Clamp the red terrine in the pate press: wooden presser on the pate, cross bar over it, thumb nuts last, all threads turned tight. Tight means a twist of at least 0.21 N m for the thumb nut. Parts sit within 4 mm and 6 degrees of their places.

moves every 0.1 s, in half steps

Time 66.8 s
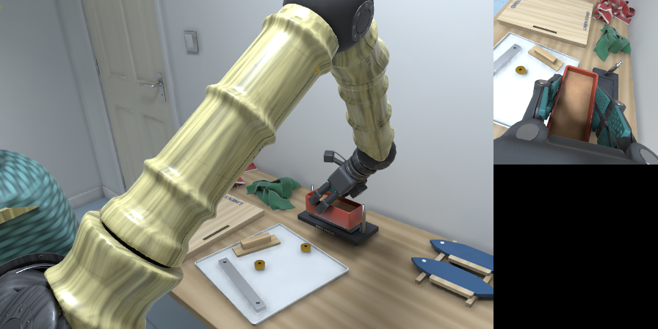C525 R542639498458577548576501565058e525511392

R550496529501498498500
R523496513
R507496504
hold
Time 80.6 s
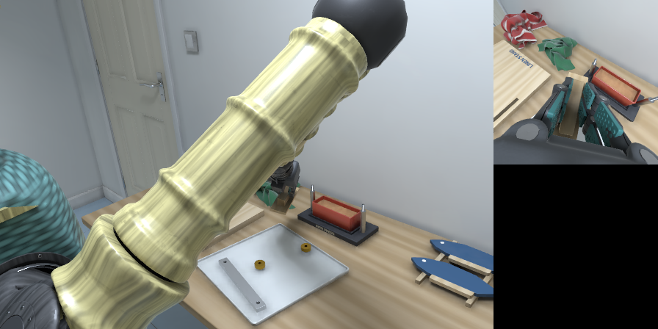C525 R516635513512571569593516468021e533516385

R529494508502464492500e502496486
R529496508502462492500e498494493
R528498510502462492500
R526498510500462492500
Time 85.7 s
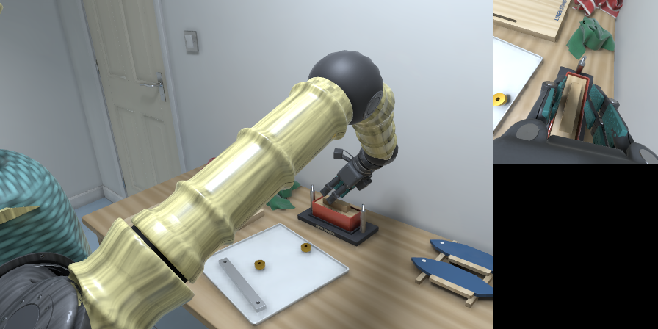C525 R551649529457576549575500566044e534541409

R453436453500504500500
R439456437500506500500
R431478428498506499500
R426492425498506499500
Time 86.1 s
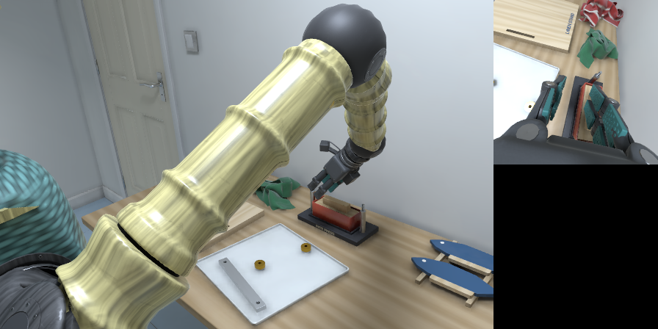C525 R539639517460576551578499563044e531523397

R425498422498506501500
R425500422498506501500
R426500423498506501500
R426498425500506500500
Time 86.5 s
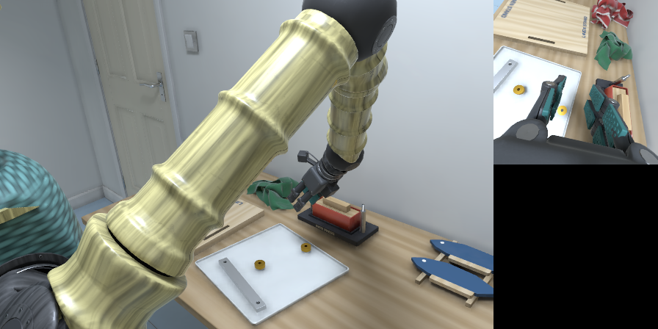C525 R524639500463577552581500559044e530512385

R424498424500504500500
R424498424498504501500
R426500425498506501500
R426508425498506499500
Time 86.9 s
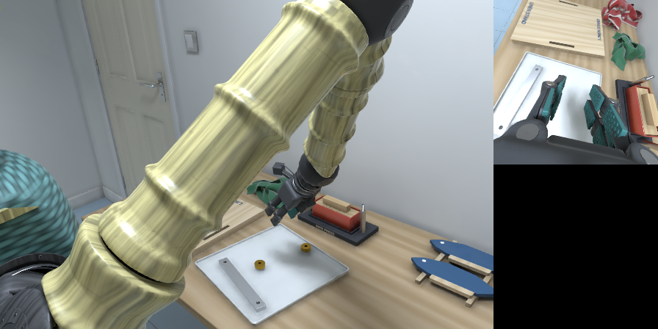C525 R508639483465577554584500555044e531506372

R428516425498506499500
R429528428499506502500
R432540433499506502500
R441556437498504499500
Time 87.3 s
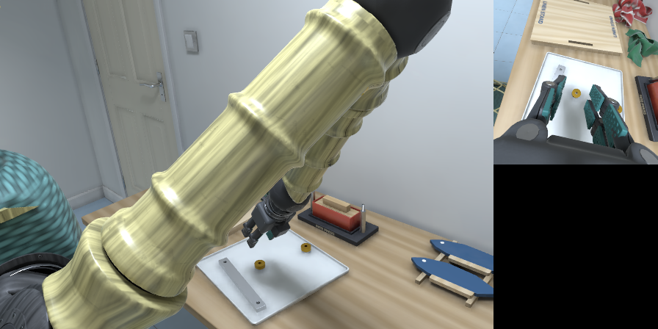C525 R493645468468577555586500550044e538510362

R447564445498504499500
R458556459499504502500
R473540471499504502500
R487520486
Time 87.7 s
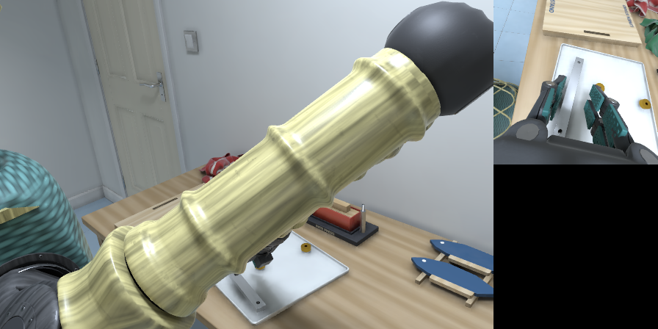C525 R484657458470577556588500547044e549525359

Re501502504
hold
hold
R491520516
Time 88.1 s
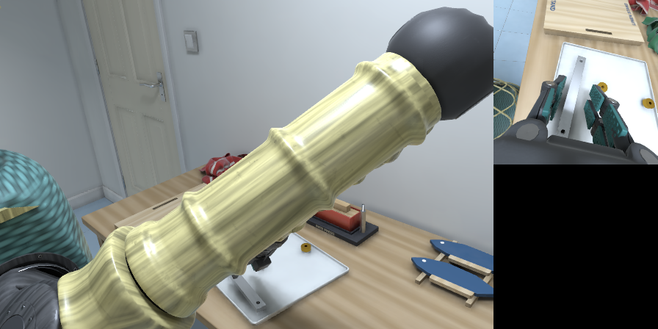C525 R483657458470577556588500547044e549525360

R482542534
R478556541
R481556536
R487546523
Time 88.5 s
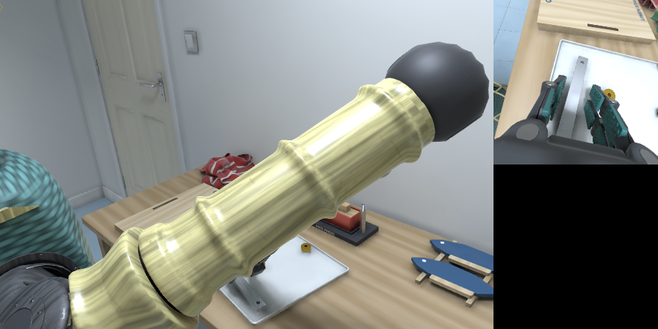C525 R479668465470578555588500547044e552537371

R492534512
R496518505
hold
hold
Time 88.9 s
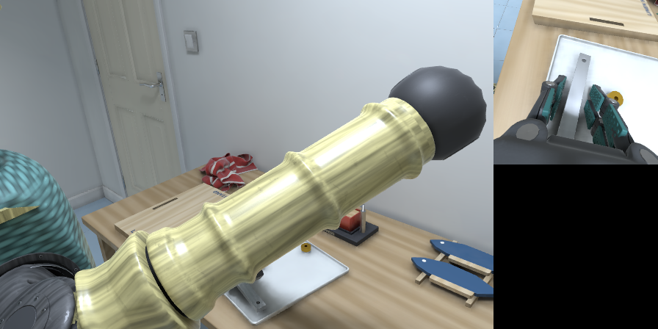C525 R478672467470578556588500547044e554543373

R500500500500500500470
R500500500
hold
hold
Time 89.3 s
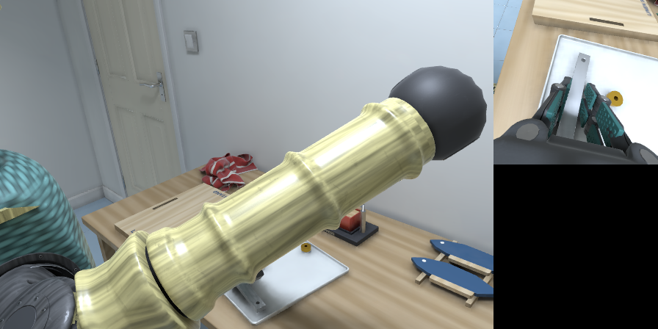C525 R478672467470578555588500548025e554543373

hold
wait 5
R501466498
R500432500
R503404503500496500500
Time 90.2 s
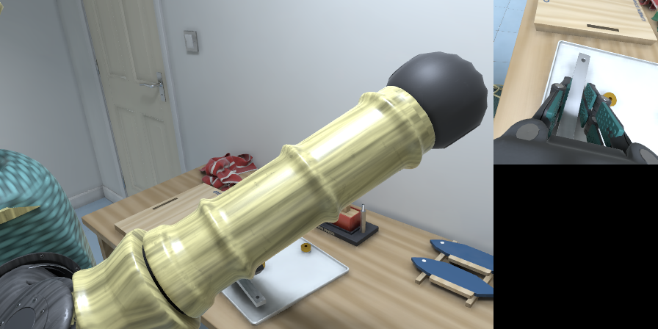C525 R479666467470577556588500547025e552536371

R511394512500494500500
R530396525500492500500
R547410539498492499500
R566434554499492498500
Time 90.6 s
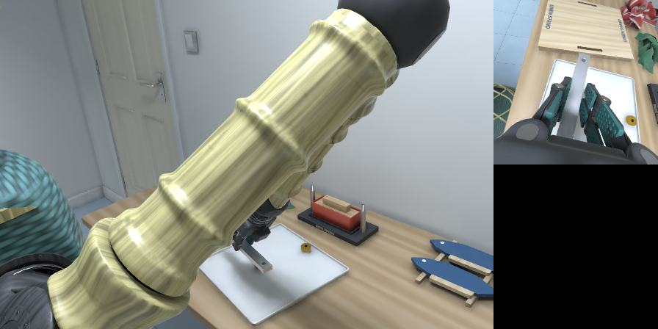C525 R484645471466577554585501552025e535509369

R579460566501494498500
R588484571500494500500e479494538
R592498570500494500500
R590502572501494498500
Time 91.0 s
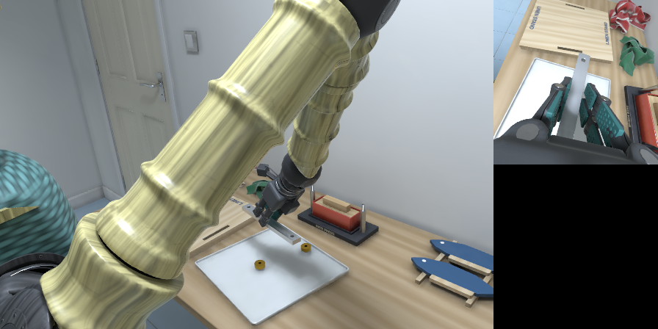C525 R502639486464578552582501557025e528505377

R586504570501494498500
R586504570501494498500
R588506569502494501500
R590504572502494501500
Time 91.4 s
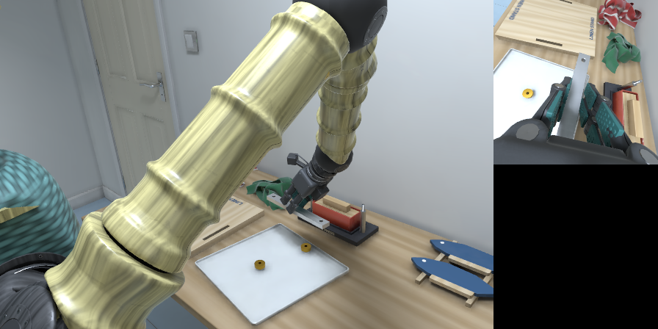C525 R521640501461578550579501561025e528512388

R588504571501494498500
R586504570501494498500
R583504567501494498500
R568502555502496499500
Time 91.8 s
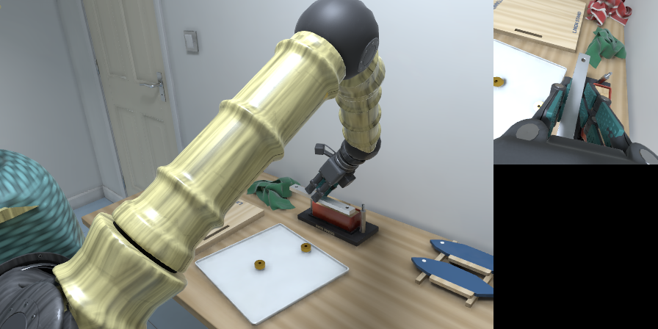C525 R540641517458578547576501565025e529524401

R547502539502498499500
R524500519
R507498506500500500500
hold
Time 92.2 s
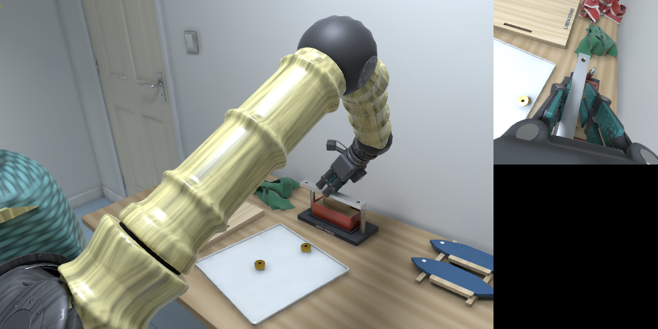C525 R546641522458578547575500566025e530529405

hold
R512498518
R526498534
R525508536
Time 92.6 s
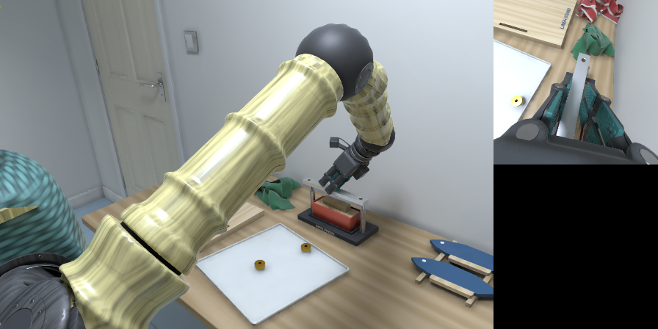C525 R550641527458578547575501567025e530532408

R519516526
R511508513
hold
R498498499
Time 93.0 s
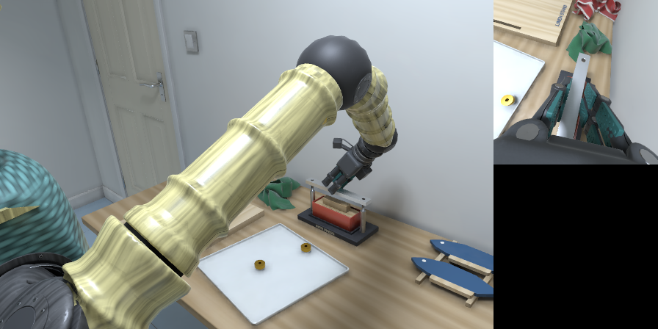C525 R552643529458577547575500566025e530537411

hold
hold
R500502500
R500506500
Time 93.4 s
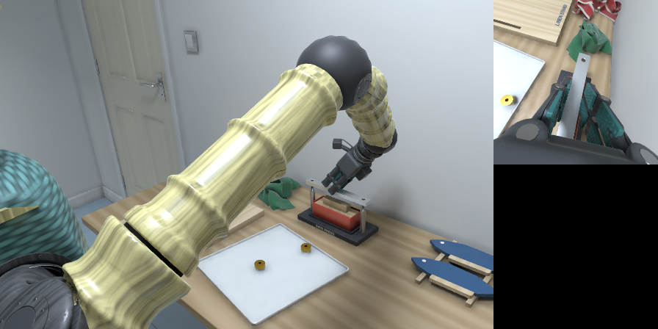C525 R552644529458578547575500566025e530537411

R500510500
R500510500
R498510499
R498510499
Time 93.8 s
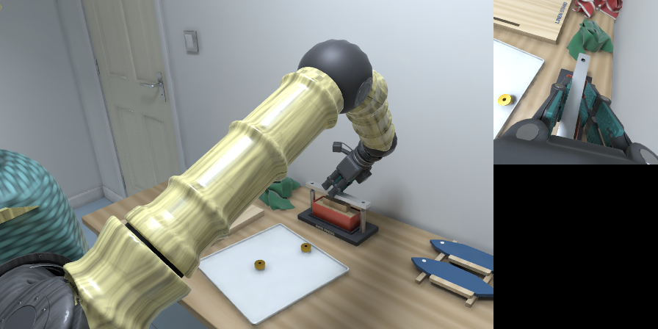C525 R552646529458578547575500566025e531538411

R498510499
R500510500
R500510500
R498510499
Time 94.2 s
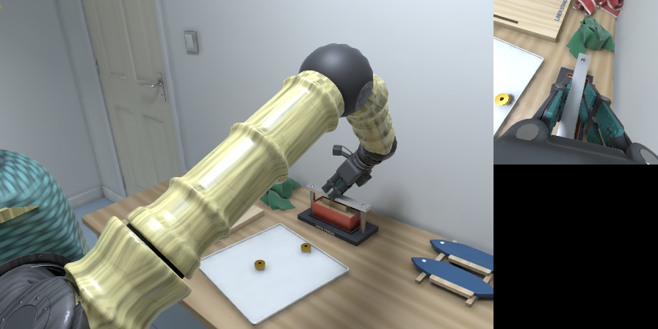C525 R552649529458578547575500566025e531540412

R498508499
R499508498
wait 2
R498500499
hold
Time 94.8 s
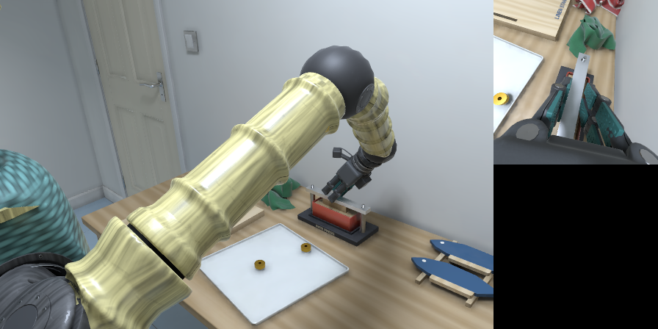C525 R552650529458577547575500566025e531541412

R498502499500500500520
hold
hold
hold
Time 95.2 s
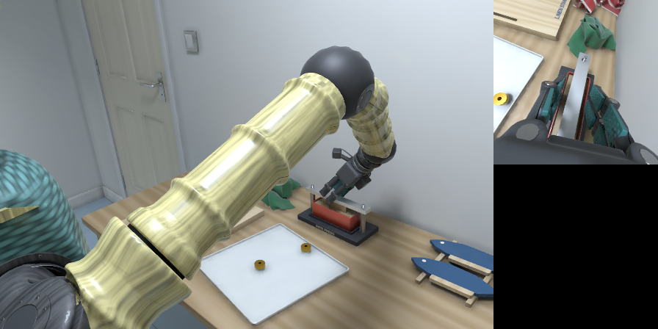C525 R551651529458577547575500566045e532541412

hold
hold
R498472499
R495446496499496498500
R486440490500484492500
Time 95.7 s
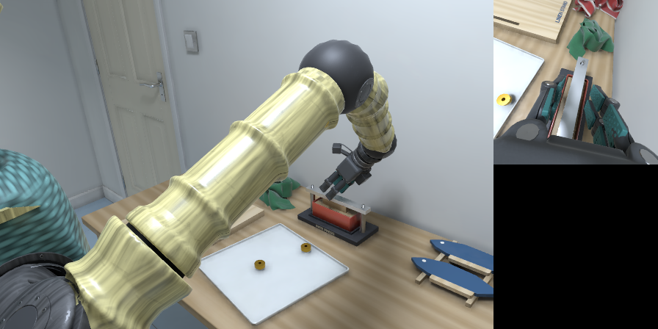C525 R551645529458578547574500567045e530537411

R474454482501472488503
R465468476501466488500e489468487
R461476470502464486500e490466485
R456486465500464485500e485466487
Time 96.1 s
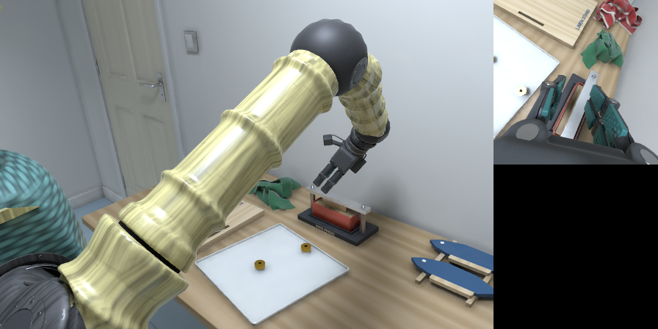C525 R545638524456581538557492582045e527529408

R452490465500464485500
R452498465500464485500
R454498464502464484500
R454498464502464486500
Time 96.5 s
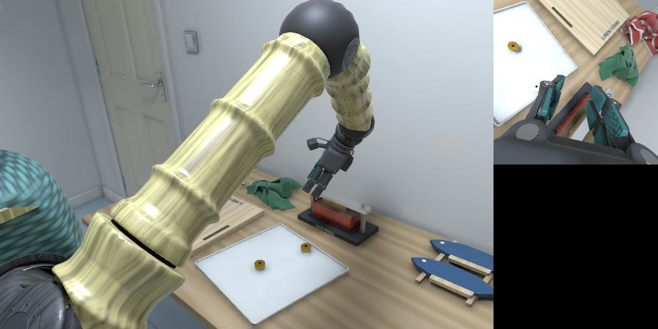C525 R536637517457586529535487593048e524522406

R454498464500464485500
R454500464500464485500
R454500466500464485500
R454502466500464485500
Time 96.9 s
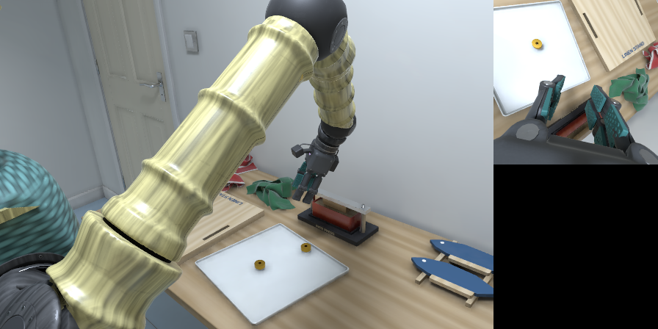C525 R525637508461590518504483598048e519515405

R454504466502464484500
R454510466502464484500
R456514465500464485500
R458520465500464485500
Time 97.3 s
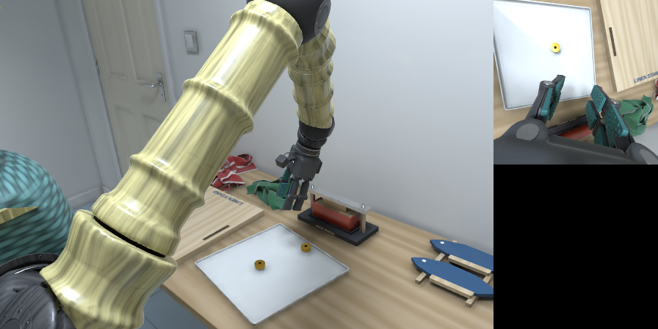C525 R516638502468594511479482596048e513509405

R459522468500464485500
R459526469500464485500
R460532472501464484500e476490512
R464536473502464484500e475494516
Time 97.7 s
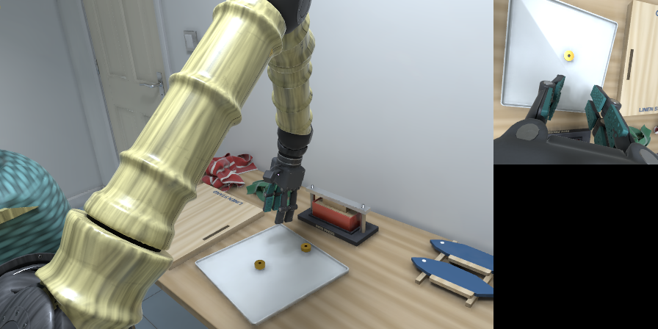C525 R506645494478598503449486585048e507506406

R468538474502466486500
R467540476502466486500
R467542476501464484500
R469542477501464484500
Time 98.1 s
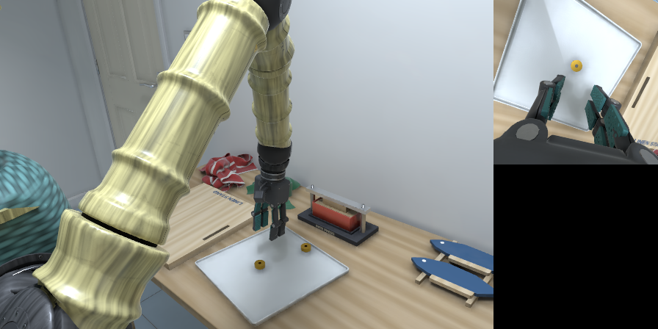C525 R500654488489599500428492569048e500505412

R471540477502464486500
R473538478501468488500
R476532481501474488500
R484518489500484492500
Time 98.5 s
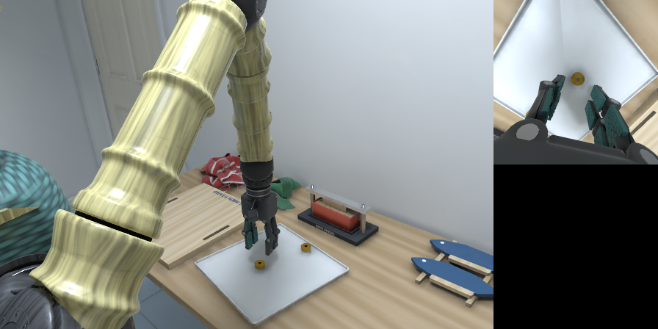C525 R494662484499600500413499549048e491505418

hold
hold
R502500501
hold
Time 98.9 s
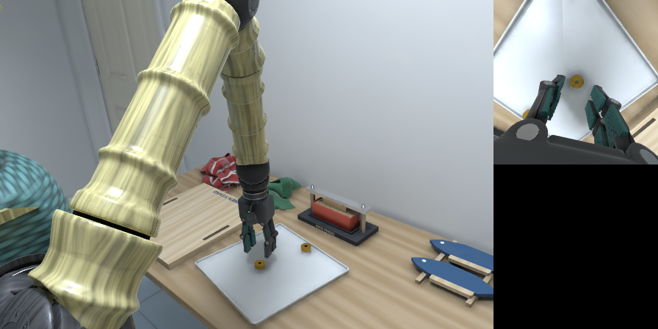C525 R493663483500600500412500547048e489505418

hold
R498516493
R495534488
R493544488
